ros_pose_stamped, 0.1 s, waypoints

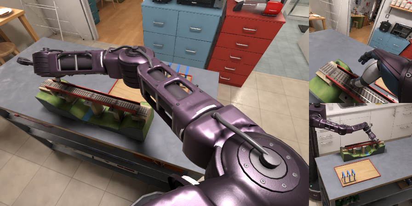R 698 -24 183, 34 28 -90, 68 -74 3, 54, tips 13 6 105, 20 73 106, 6 73 105, -8 34 56, -18 33 50. Base. Head -37 53. Camera 112 -45 601, 48 -36 -80, -60 -80 0
pose: {position: {x: 0.6983, y: -0.0239, z: 0.1828}, orientation: {x: -0.906, y: -0.356, z: -0.218, w: 0.071}}
gripper: {position: 0.0544}
thumb: {thumb_x: 0.0129, thumb_y: 0.0058, thumb_z: 0.1046}
index: {index_x: 0.0200, index_y: 0.0728, index_z: 0.1056}
middle: {middle_x: 0.0056, middle_y: 0.0729, middle_z: 0.1054}
ring: {ring_x: -0.0081, ring_y: 0.0337, ring_z: 0.0563}
little: {little_x: -0.0178, little_y: 0.0327, little_z: 0.0501}
base: {forward: 0.0000, left: 0.0000, turn_left: 0.000}
head: {pan: -0.645, tilt: 0.919}

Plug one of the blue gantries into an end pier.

pose: {position: {x: 0.6697, y: -0.1212, z: 0.1941}, orientation: {x: -0.853, y: -0.497, z: -0.139, w: 0.071}}
gripper: {position: 0.0553}
thumb: {thumb_x: 0.0129, thumb_y: 0.0059, thumb_z: 0.1046}
index: {index_x: 0.0200, index_y: 0.0732, index_z: 0.1056}
middle: {middle_x: 0.0056, middle_y: 0.0733, middle_z: 0.1054}
ring: {ring_x: -0.0082, ring_y: 0.0337, ring_z: 0.0567}
little: {little_x: -0.0173, little_y: 0.0327, little_z: 0.0495}
base: {forward: 0.0002, left: 0.0001, turn_left: 0.000}
head: {pan: -0.641, tilt: 0.918}
